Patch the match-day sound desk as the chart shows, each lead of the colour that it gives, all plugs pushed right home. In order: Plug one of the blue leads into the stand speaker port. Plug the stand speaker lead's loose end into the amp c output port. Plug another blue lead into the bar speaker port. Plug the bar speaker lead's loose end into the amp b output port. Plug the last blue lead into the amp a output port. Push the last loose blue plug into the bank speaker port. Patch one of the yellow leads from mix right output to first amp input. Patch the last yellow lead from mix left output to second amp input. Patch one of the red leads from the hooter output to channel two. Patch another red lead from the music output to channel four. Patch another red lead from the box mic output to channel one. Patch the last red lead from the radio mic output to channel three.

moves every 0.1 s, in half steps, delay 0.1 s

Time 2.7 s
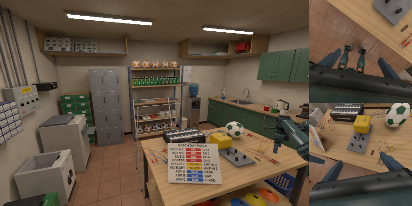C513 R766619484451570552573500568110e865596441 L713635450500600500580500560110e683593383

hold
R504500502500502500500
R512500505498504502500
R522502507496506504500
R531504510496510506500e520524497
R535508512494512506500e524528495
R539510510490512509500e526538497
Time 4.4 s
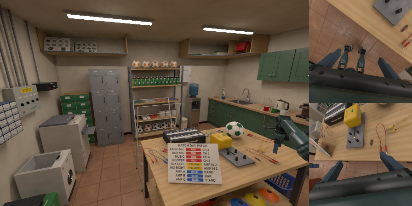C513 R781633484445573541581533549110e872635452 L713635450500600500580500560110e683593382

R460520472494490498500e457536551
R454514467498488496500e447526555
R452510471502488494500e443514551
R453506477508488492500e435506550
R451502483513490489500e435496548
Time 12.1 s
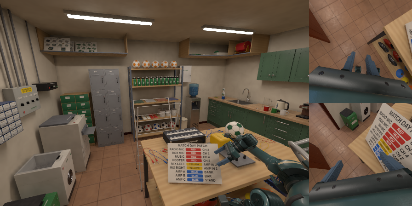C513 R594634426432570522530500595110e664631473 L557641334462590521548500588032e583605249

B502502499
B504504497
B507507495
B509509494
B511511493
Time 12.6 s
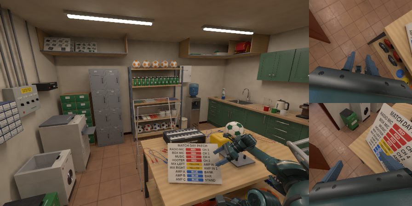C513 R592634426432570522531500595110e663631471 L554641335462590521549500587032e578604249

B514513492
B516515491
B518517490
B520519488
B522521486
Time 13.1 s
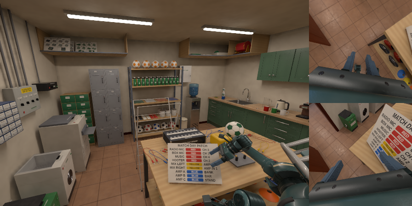C513 R583634425433570525535500594110e656631467 L542640335463590522552500585032e563604248

B524522485
B526524485
B528526484
B530528482
B532529481
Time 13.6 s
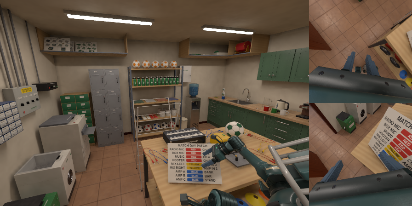C513 R570634424434570529541500591110e645631462 L523640336464590525557500582032e538604249

B533530480
B534532480
B535533479
B537534478
B538535477
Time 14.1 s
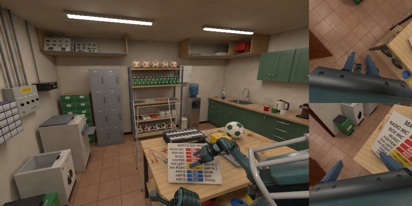C513 R552634423437570534548500588110e629631455 L498641340467590528564500577032e507604251

B539536477
B540536476
B541537476
L498500501 B541538475
B541538475
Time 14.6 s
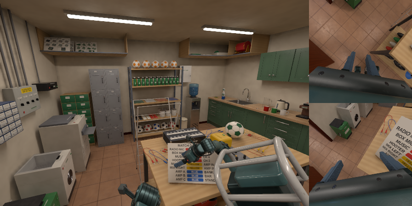C513 R531634425440570540556500583110e612631449 L470641347469590530571500571032e470604258

B542539475
B543539475
B542538475
B542538475
B542539475
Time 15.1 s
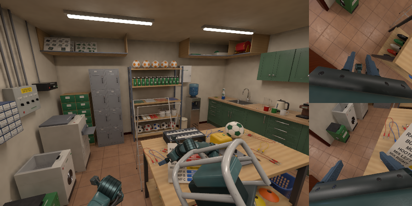C513 R510634429444570546564500577110e592631445 L441640357472590533577500563032e433604268

B542539475
B541538475
B541537476
B540536477
B539536477
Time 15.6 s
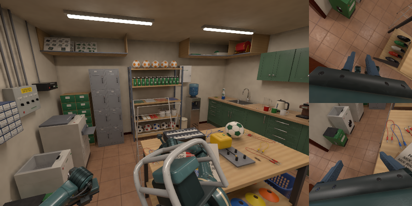C513 R489634434449570551571500571110e573631443 L414640369476590536583500556032e398604282

B538535477
B537534478
B535532479
B534531479
B533530480
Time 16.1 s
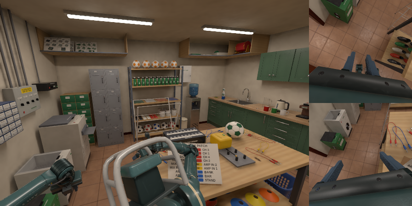C513 R472634441453570555576500565110e556631442 L392641382479590538587500549032e368604296

B531529482
B529528483
B527526483
B526524484
B524522486
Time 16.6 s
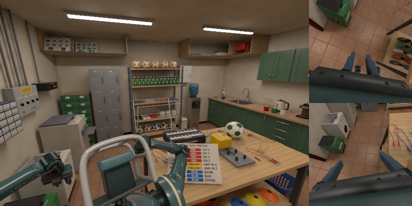C513 R458634447457570558581500559110e542631442 L374640394481590539590500543032e345604310

B522520487
B520519488
B518517489
B515514491
B513512492
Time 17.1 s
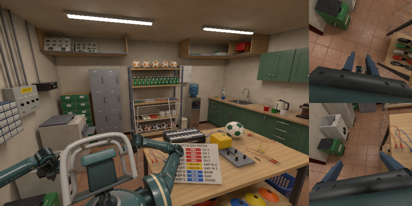C513 R449634451460570559583500556110e533631443 L363641402483590540592500539032e330604320

B511511493
B509509495
B506506497
B504503498
hold
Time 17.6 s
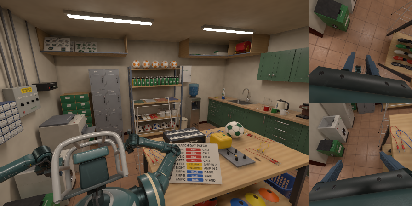C513 R446634453461570560584500554110e529631444 L359641406484590540593500537032e324604324

B502503494
B506507485
B512511474
B518515463
B523520453
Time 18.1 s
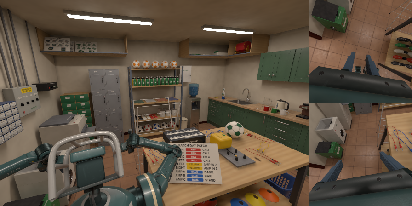C513 R449634456465570563588500548110e531631440 L358640415487590541595500530032e317604336

B526523445
B529526438
B533528431
B535529426
B536530424
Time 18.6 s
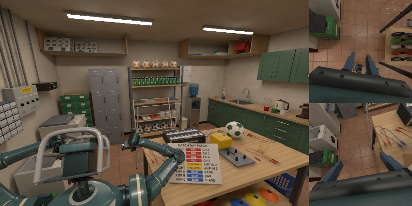C513 R457634462482570570597500525110e534631427 L360640445497590543600500506032e301604378

B537531423
B537531423
B536529426
B534528429
B531526435
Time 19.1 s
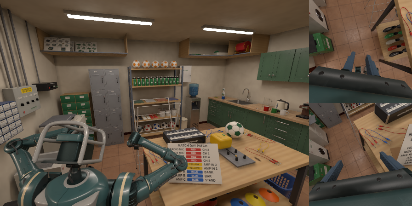C513 R470634467503570572600500496110e533631411 L372641478510590542597500477032e296604431

B527523442
B523520451
B518517459
B513512470
B509508481
